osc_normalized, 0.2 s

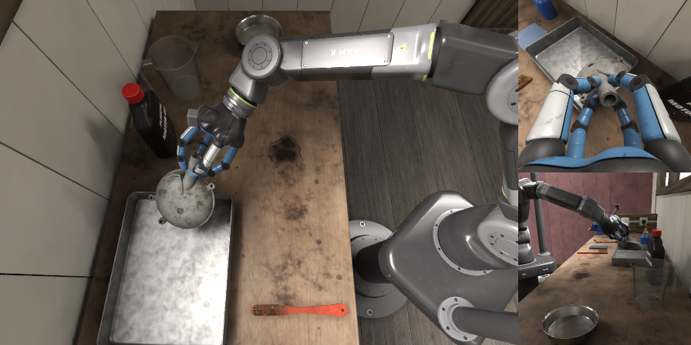R 550 387 175, 1 82 -58, 70 -42 -58, 18, tips 0 -17 146, 18 -1 146, 0 17 145, -16 0 145. Camera 290 433 696, 29 -24 -93, -68 -73 -2

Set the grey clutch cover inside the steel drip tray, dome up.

[-0.112, 0.273, -0.005, -0.004, -0.003, 0.071, 0.95, 0.000, 0.000, 0.000, 0.000, 0.000, 0.000, 0.000, 0.000, 0.000, 0.000, 0.000, 0.000]
